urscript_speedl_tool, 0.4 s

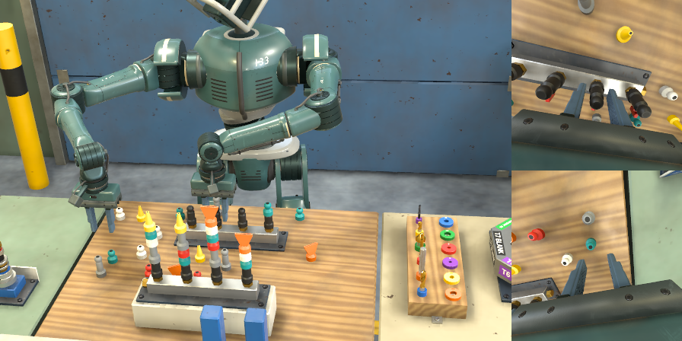R -452 1072 1565, -1 100 1, -99 -1 16, 36. L -165 1102 1634, -1 100 0, -99 -1 16, 36. Base. Camera 1179, -3 51 86, 100 6 0

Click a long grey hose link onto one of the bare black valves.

speedl(in_tool([0.000, 0.000, 0.000, 0.00, 0.00, 0.00]), a=5) # right
rq_move(171) # right
speedl(in_tool([0.015, -0.008, -0.186, 0.00, 0.00, 0.00]), a=5) # left
rq_move(170) # left
set_base([0.000, 0.000, 0.000])
